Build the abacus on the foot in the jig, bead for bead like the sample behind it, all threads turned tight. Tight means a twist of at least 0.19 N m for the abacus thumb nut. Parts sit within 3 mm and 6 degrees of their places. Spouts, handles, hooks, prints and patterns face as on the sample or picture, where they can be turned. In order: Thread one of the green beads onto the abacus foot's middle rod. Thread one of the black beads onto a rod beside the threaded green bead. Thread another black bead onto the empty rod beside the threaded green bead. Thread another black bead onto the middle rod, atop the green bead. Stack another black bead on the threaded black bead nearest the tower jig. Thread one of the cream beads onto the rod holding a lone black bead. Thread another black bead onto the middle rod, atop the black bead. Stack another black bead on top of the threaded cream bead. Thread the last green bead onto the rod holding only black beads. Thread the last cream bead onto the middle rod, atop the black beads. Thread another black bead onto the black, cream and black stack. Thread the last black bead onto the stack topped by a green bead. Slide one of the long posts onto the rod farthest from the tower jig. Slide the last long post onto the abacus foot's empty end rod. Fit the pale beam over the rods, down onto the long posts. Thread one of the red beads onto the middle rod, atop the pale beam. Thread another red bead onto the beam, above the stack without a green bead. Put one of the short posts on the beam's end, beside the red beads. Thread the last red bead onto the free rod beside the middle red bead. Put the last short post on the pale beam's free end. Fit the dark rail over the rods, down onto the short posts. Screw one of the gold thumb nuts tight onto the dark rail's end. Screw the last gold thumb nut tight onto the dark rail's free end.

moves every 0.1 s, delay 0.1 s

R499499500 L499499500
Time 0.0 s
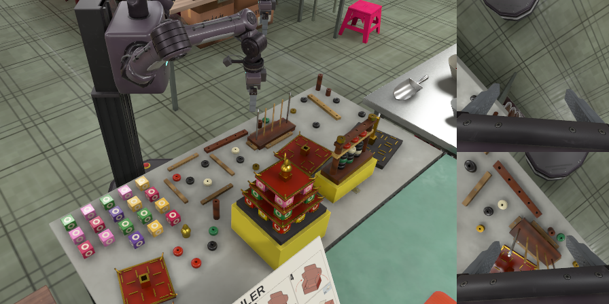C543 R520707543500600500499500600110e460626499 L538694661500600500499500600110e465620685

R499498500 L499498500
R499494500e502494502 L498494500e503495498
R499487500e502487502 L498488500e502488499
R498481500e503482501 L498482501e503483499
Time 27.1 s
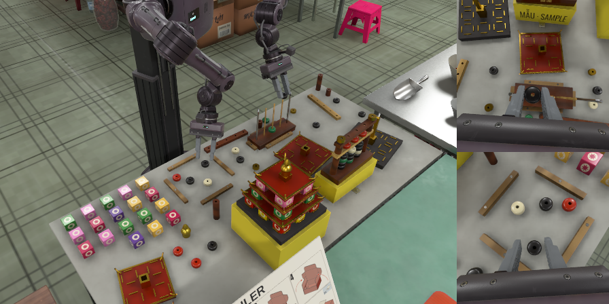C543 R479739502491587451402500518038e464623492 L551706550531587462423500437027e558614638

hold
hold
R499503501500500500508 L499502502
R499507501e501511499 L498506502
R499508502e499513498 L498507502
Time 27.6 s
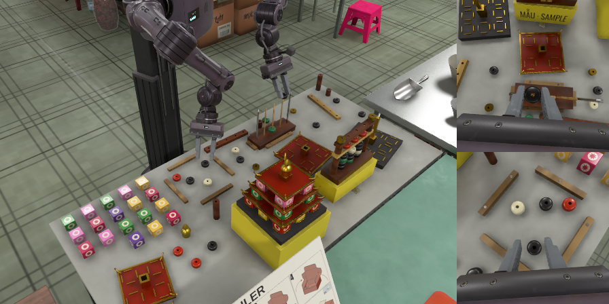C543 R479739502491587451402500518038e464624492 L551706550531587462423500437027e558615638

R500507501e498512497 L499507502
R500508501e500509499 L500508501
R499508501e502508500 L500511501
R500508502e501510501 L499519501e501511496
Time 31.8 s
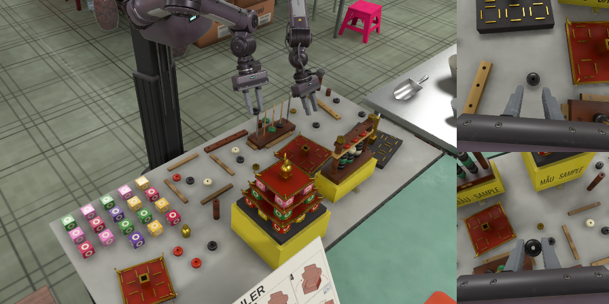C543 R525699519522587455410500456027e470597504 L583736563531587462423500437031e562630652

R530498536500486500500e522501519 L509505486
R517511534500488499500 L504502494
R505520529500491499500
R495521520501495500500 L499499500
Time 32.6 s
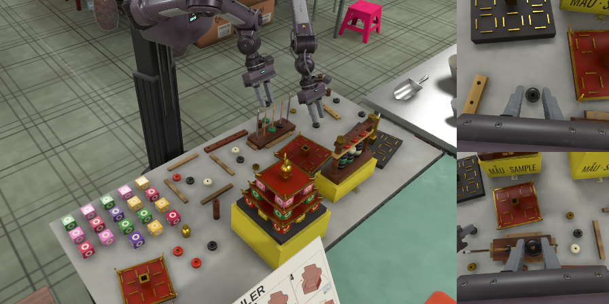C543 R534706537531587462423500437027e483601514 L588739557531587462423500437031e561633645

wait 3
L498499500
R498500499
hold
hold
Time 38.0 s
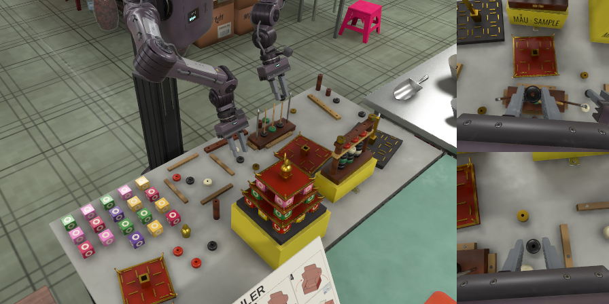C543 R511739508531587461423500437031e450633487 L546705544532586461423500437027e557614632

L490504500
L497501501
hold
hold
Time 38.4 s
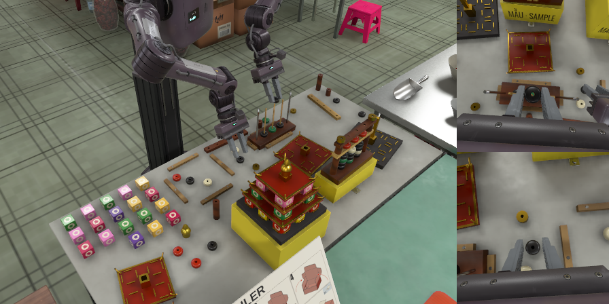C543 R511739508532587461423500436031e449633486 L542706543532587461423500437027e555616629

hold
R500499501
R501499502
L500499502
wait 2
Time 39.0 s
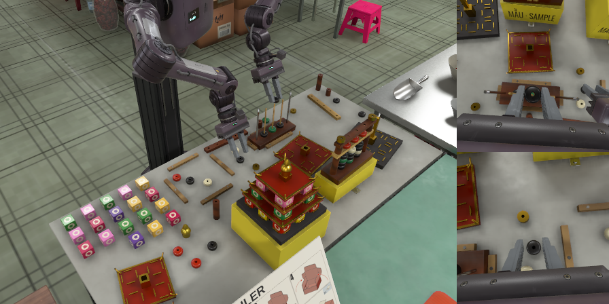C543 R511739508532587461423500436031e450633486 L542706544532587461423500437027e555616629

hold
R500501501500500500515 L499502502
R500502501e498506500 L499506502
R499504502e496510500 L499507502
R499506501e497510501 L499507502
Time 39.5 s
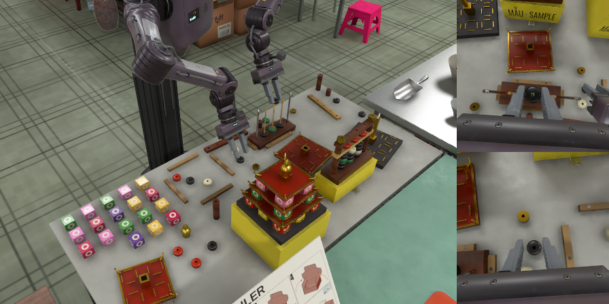C543 R511740508532587461423500437033e449634486 L542708544532587461423500437027e556616629

R500508501 L499508502
R499509501 L499511502
R499511502 L499518502
R500511502 L500525501
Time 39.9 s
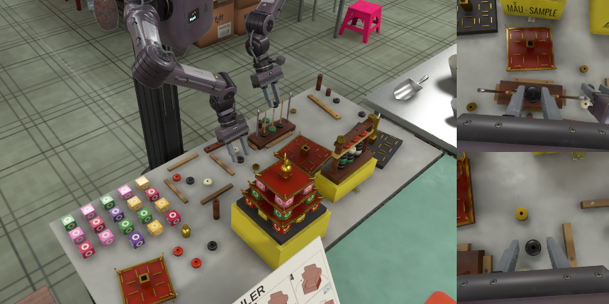C543 R511744508532587461423500437046e448638486 L542713544532587461423500437027e556619628

R500506501 L500532501
L499536502
R499500501 L499535502e498518492
L500531501e497515492
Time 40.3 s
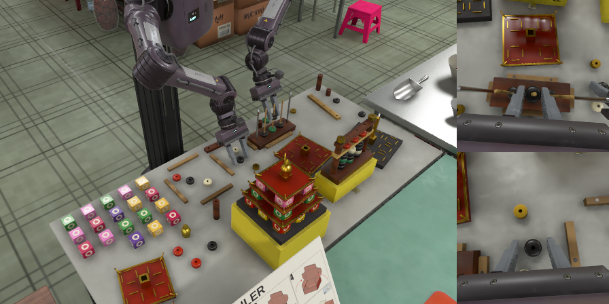C543 R511747508532587461423500436046e449639487 L542728544532587461423500437027e556627626

L499522501e499514496
L499515502e498511498
L500507501e499505498
hold
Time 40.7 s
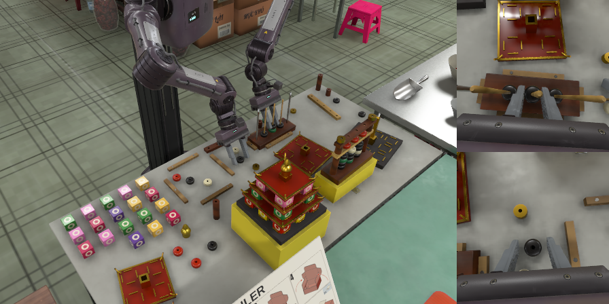C543 R511747508532587461423500436046e449639487 L542737544532587461423500437027e555633623

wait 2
R500499501500500500460 L500499502500500500510
R500499501500500500460 L500499502500500500504
R500499501500500500460
hold
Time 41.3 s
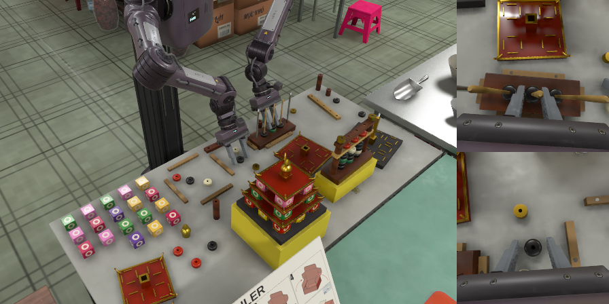C543 R511747508532587462423500436045e449639487 L542737544532587461423500437027e554633623

R499499501500500500469
hold
hold
hold
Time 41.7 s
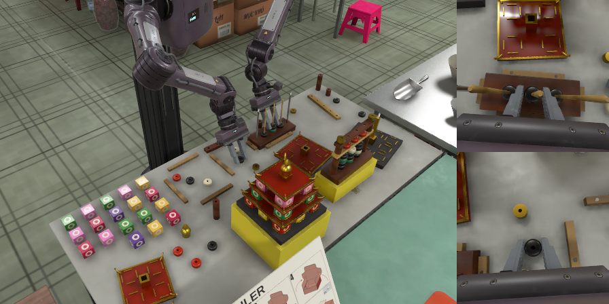C543 R511747508532587462423500436028e449639487 L542737544532587461423500437031e554633623

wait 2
R501488501 L497488503500500500507
R503477501 L495477508
R508466499 L491470519
R514458498 L491470530
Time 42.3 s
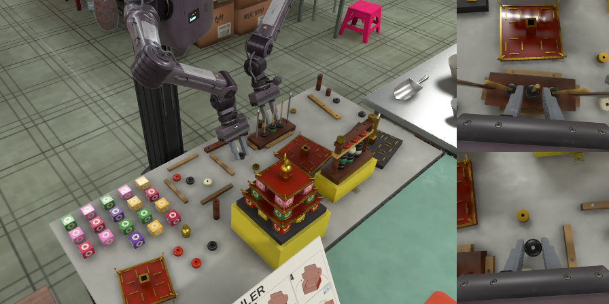C543 R512740507532587462423500436028e448637486 L541731546532587461423500437031e555630625

R519455498e508480501 L503476538
R523455499e513479503 L518485543
R526456501e516481504 L530494542
R527458503e518482506 L537500538
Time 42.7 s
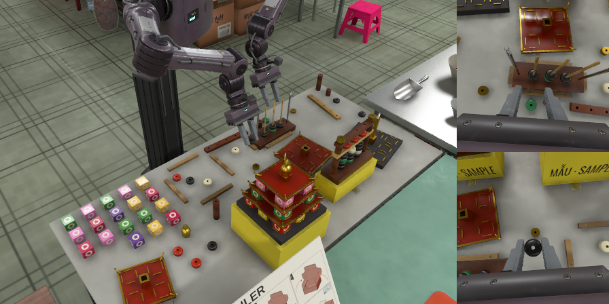C543 R521721506532587462423500436028e450629486 L544722563532587461423500437038e560622639

R527460508e524477510 L540504533
R527462513e530466516 L542506529e500509549
R525468523e535459524 L544508527e498515548
R522475533e538460531 L546510527e495517541
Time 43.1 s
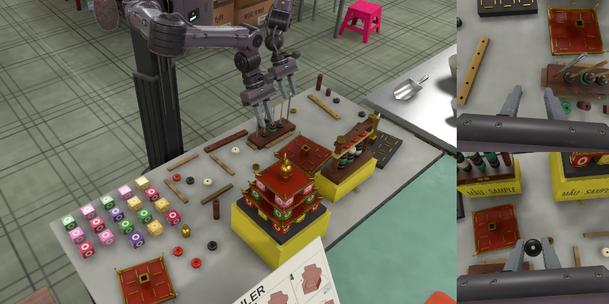C543 R532706509532587462423500436028e459618491 L560723575531587461423500437038e561622662

R513489541e537472532 L546511524e494513531
R504501545e535483532 L546511522e495510520
R495511541e531492530 L546512520e496513516
R490514533e524500523 L546512519e497513511
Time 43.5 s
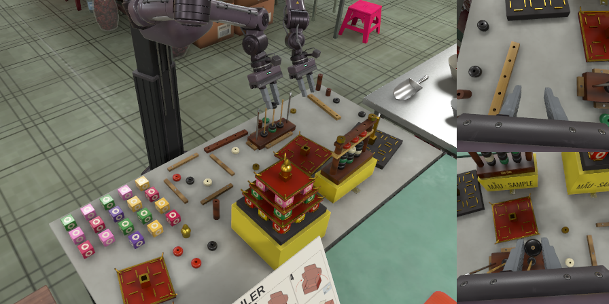C543 R538701528532587461423500436028e475604504 L584729587531587461423500437038e559627677

R489513523e516505514 L546512518
R490510514e511502511 L545512517
R493505506e506498508 L541513516
Re502499503 L537511514
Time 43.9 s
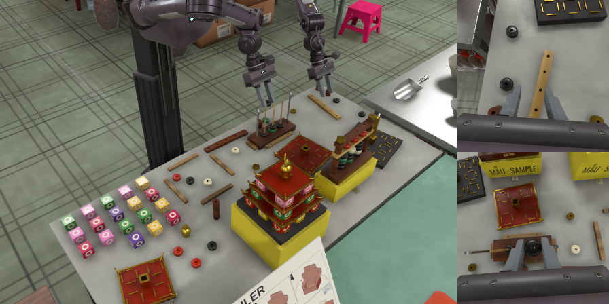C543 R535706538531587461423500436028e483604512 L604735595531587461423500437038e558632680

L528508512
L518505508
L508501504
hold
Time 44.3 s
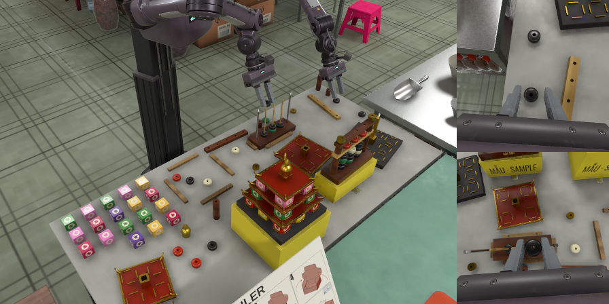C543 R535706538531587462423500436028e483603512 L615739599531587461422500437038e559634677

hold
hold
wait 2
R498500499 L498499499
R497500498 L498499498
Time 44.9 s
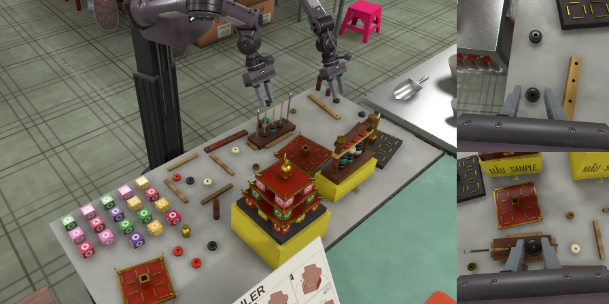C543 R535706537531587462423500436028e483603512 L616739599531587461423500437038e559634677

hold
hold
L498499500
hold
R499501500
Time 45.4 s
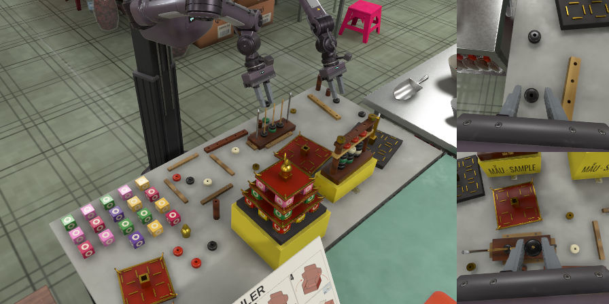C543 R534707537531587462423500436028e483603512 L616739599531587461423500437038e559634677

R499504500
R499507500
R499507500
R498507500
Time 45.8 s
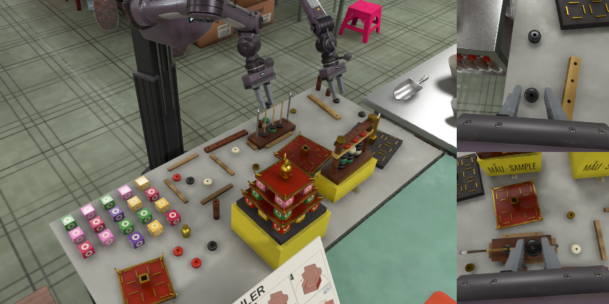C543 R534709537532587462423500436028e483605512 L616739599531587461423500437038e559634677

R498509500
R498514500
R499522499
R499529499
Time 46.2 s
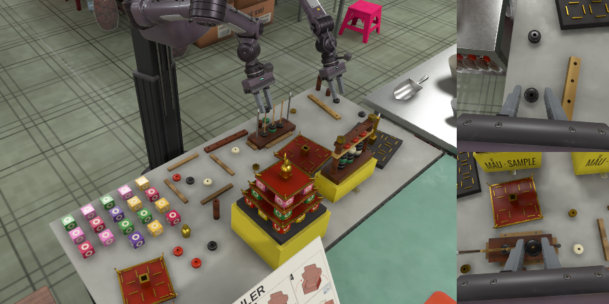C543 R534713537531587461423500436028e485608513 L616739599531587461423500437038e559634677

R498535500
R498536500
R498534500e507528502
R498527500e503528498
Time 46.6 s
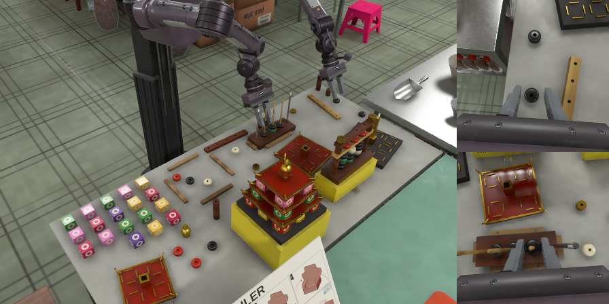C543 R534730537531587461423500436028e489618514 L616739599531587461423500437038e559634677

R499519500e502522498
R499510499
R498504500
R498500500
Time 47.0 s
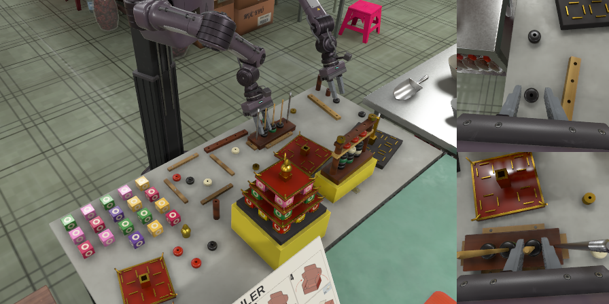C543 R534737537531587461423500436028e490626514 L616739599531587461423500437038e559634677

hold
hold
R499499500500500500510
R499499500500500500503
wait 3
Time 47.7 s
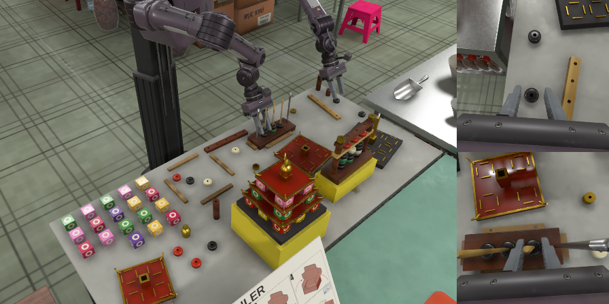C543 R534737537531587462423500436028e490626514 L616739599531587461423500437038e559634677

hold
hold
hold
R497489502
R493479505
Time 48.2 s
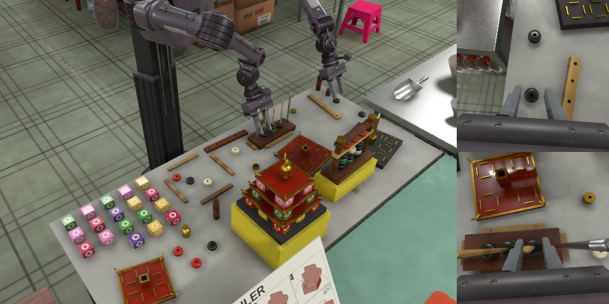C543 R534737537531587462423500436031e490626514 L616739599531587461423500437038e559634677

R484476510500502499500
R474479513500503500500
R463490505500504500500
R457502491499506500500
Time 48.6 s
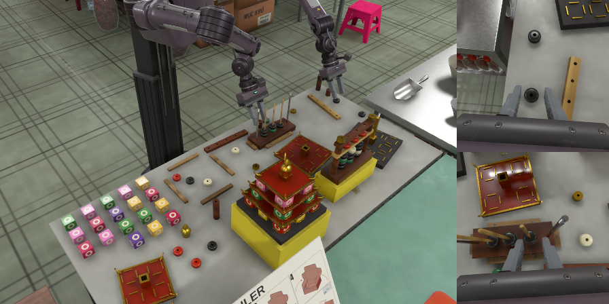C543 R530729540531587461422500438031e489622513 L616739599531587461423500437038e559634677

R461512475500507500500e488503485
R470517464500507500500e480505477
R478519462500506500500e477505476
R483518466500505500500e475510476
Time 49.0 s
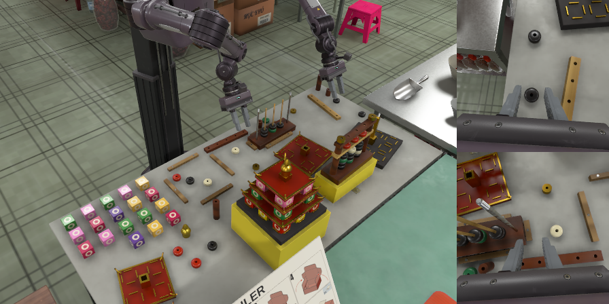C543 R512732532527586458416500446031e484623507 L616739599531587461423500437038e559634677

R488514474500504500500e474516476
R491510483e477515481
R495504492e487508490
R498501498e495504496
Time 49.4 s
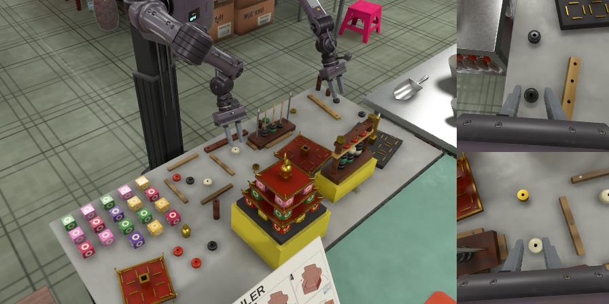C543 R507738521524587457413500451031e473628497 L616739599531587461423500437038e559634677

hold
hold
hold
hold
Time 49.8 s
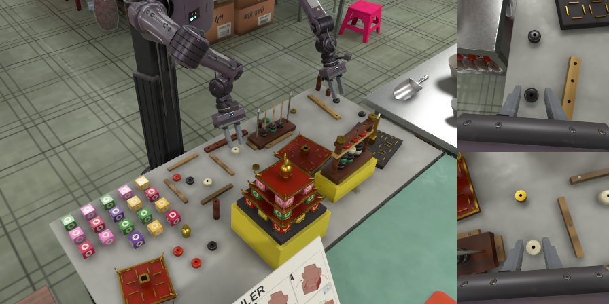C543 R507739520524587457413500451031e472629496 L616739599531587461423500437038e559634677

R499501500500500500515
R499502500e496507497
R499504500e494511496
R499506500e495512499
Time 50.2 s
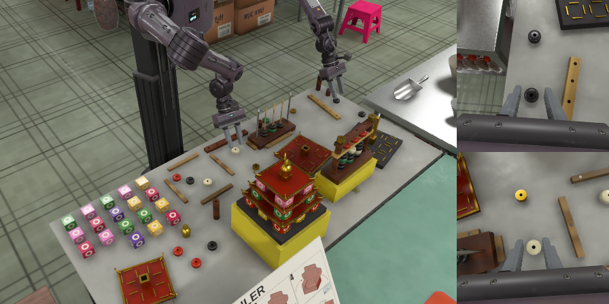C543 R507740520524587457413500451031e471631496 L616739599531587461423500437038e559634677

R499508500e496512500
R499510500e496512500
R498512500e495513498
R499511500e496512499
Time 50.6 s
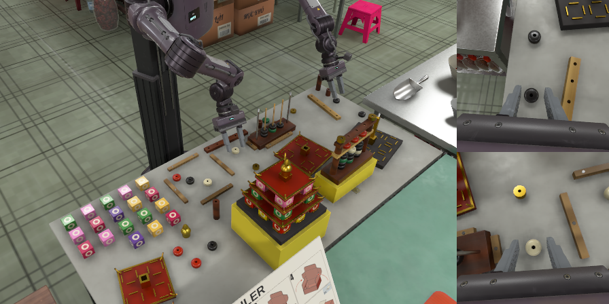C543 R507743520524587456413500451046e469636495 L616739599532587461423500437038e559634677

R499506501e498508501
hold
R498500500
hold
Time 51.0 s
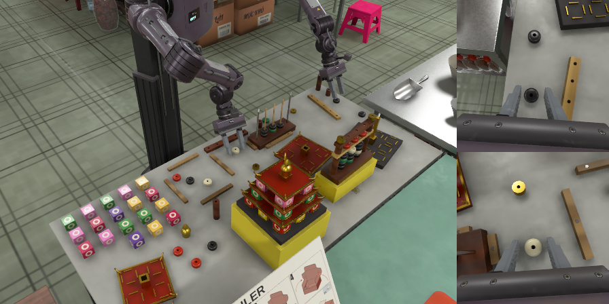C543 R507746520524587456413500451046e468639495 L616739599531587461423500437038e559634677

hold
R499499500500500500460
R499499500500500500460
R499499500500500500460
hold
R499500501500500500468
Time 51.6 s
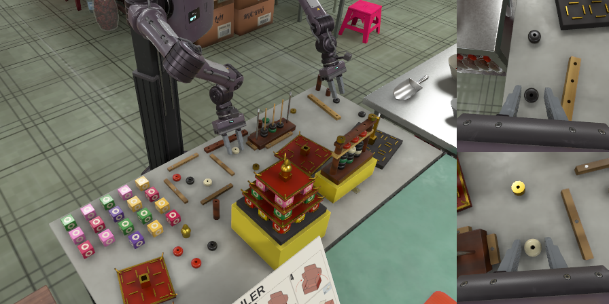C543 R507747520524587457413500451039e468639495 L616739599531587461423500437038e559634677

hold
hold
R499500500
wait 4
R500489501
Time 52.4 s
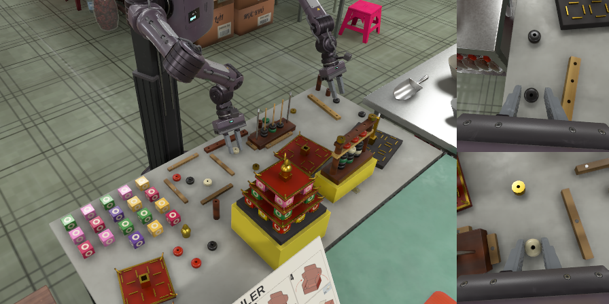C543 R507746520524587457413500451028e468639495 L616739599531587461423500437038e559634677

R501476504
R505465512500499500500
R510458520500497500500e519473511
R515457525499496500500e532460522
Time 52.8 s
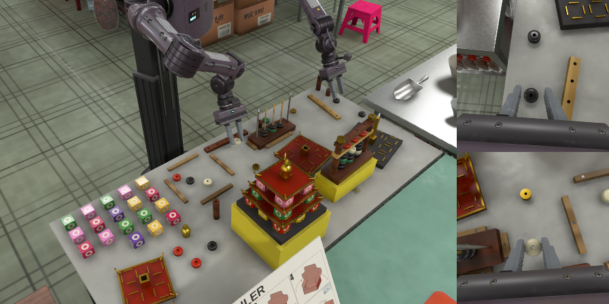C543 R509735523525587457414500449028e469636495 L615739599531587461423500437038e559634677

R518459527499496500500e534452530
R521462528500497500500e529450534
R524464528500497500500e522449536
R528468528500496500500e517452539
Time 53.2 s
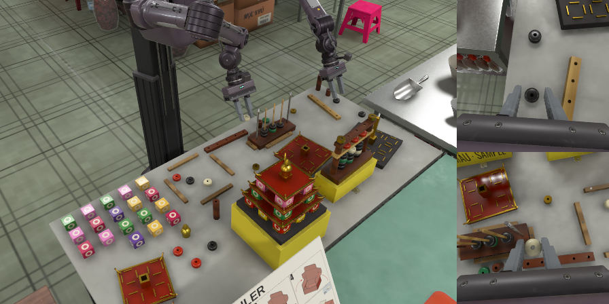C543 R518717535528587458417500445028e482616507 L616739599531587461423500437038e559634677

R532472526500496500500e512464536
R538476524500496500500e509481526
R542482521501496500500e509494520
R542491515501496500500
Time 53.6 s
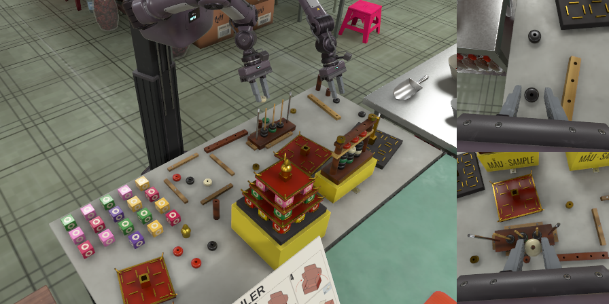C543 R533706547530587460420499440028e488600522 L616739599531587461423500437038e559634677

R539499510500497499500
R529504505500498499500
R518504502
R508502500
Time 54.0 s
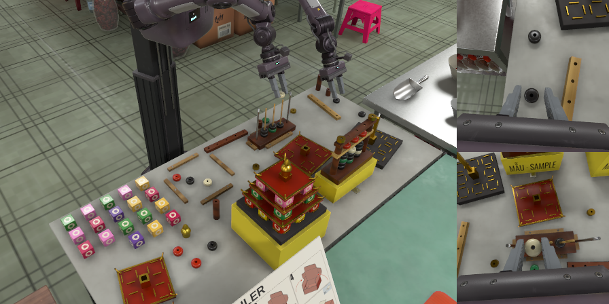C543 R549706550531587461423499437028e493602529 L616739599531587461423500437038e559634677

hold
hold
hold
hold
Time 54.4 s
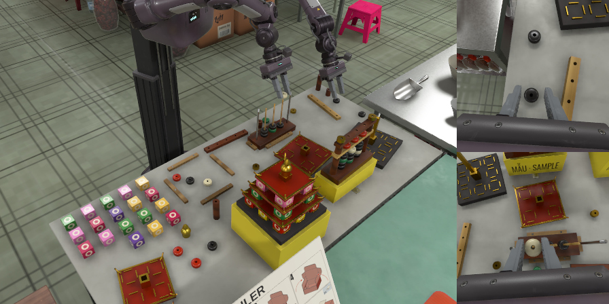C543 R550706551532587461423500437028e494603529 L616739599531587461423500437038e559634677

R499503500 L499503500500500500508
R499506499 L499507500
R499507499 L499508500
R498506499 L499507500
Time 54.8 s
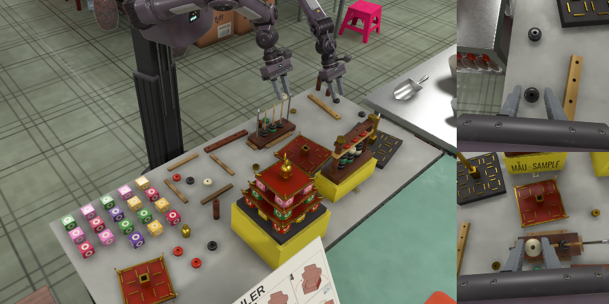C543 R551708551531587461423500437028e494604530 L616741599531587461423500437038e559635676

R498508500 L498507500
R498511500 L498507500
R498518499 L499507500
R499525500 L499507500
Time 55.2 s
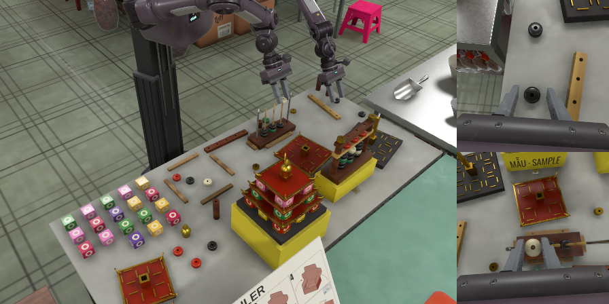C543 R551712550531587461423500437028e495606530 L616744599531587461423500437046e559637675

R499532500 L499504499
R498536500
R498535499e506533499
R498531500e503535495
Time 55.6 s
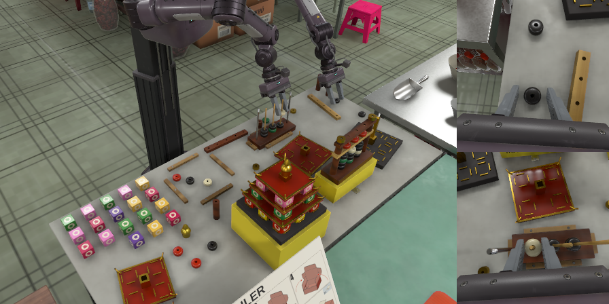C543 R551726550531587461423499437028e499616532 L616747599531587461423500437046e559638674

R498523500e501529495
R499515500e501520498
R499507500
hold
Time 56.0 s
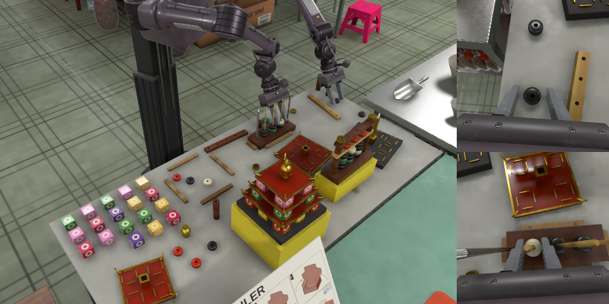C543 R551737550531587461423500437028e499628530 L616747599531587461423500437046e559638674

hold
R498499499 L498499500
R498499499500500500510 L498499500500500500460
R499499500500500500503 L498499500500500500460
R499499500 L499499500500500500460
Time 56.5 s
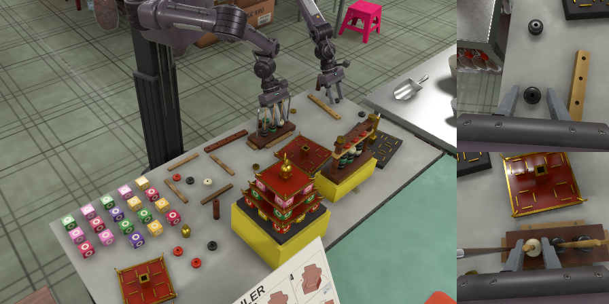C543 R550737550531587461423500437028e499628530 L616747599531587461423500437046e559638674

L499499500500500500460
hold
hold
hold
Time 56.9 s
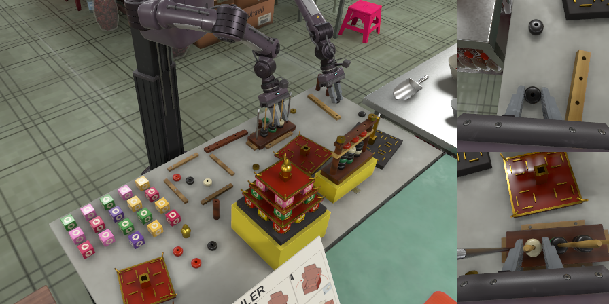C543 R551737550531587461423500437031e499628530 L616747599531587461423499437027e559638674

hold
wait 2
R497487502 L497488498
R494474505 L494477494
R488463512 L487467486
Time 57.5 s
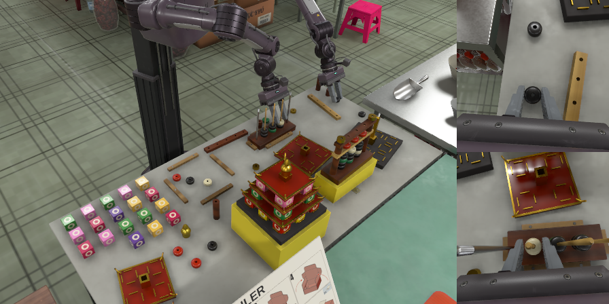C543 R550734551531587461423500437031e499627529 L615743598531587461423499437027e559638675

R482457518e498473503 L478463478
R481452513500499500500e495458506 L474464473
R481452503500497500500e488448504 L472467470
R481459484500495500500e478455487 L471470469
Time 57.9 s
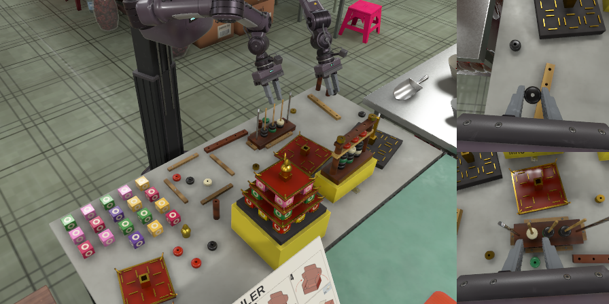C543 R543714557532587462424500435031e497613530 L606729589531587461423500437027e559631676

R481467467500493500500e468467467 L469472467
R481478455500491500500e461481454 L467474466
R480487451500491501500e456493449 L466476466
R477494451500491501500 L465478467
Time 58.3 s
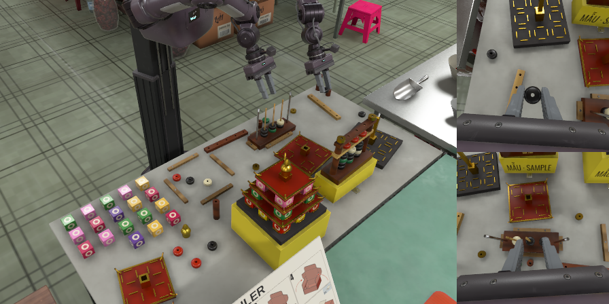C543 R535702542537586466432500427031e484597518 L593717574531587461423500437027e561626670

R475500453500491500500 L464479468e502489472
R472505456500490500500e438521452 L463481470
R470508457500490500500e429534453 L462483470
R468513458500491500500e424540463 L461486470
